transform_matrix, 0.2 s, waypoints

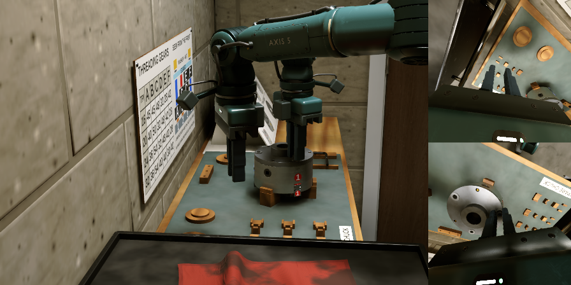R 434 47 127, 0 -1 -100, -58 82 0, 14. L 527 280 168, 0 0 -100, 36 -93 0, 21. Base. Camera 406 1196 505, 16 -94 -30, -99 -16 -3
right matrix: -0.818 -0.575 -0.001 0.434 -0.575 0.818 -0.007 0.047 0.005 -0.005 -1.000 0.127; gripper: 0.014
left matrix: 0.934 0.357 -0.002 0.527 0.357 -0.934 0.004 0.280 0.000 -0.005 -1.000 0.168; gripper: 0.021
base: 0.000 0.000 0.000

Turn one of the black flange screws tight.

right matrix: -0.754 -0.657 0.000 0.434 -0.657 0.754 -0.007 0.047 0.005 -0.005 -1.000 0.127; gripper: 0.000
left matrix: 0.934 0.356 -0.001 0.527 0.356 -0.934 0.004 0.280 0.000 -0.005 -1.000 0.168
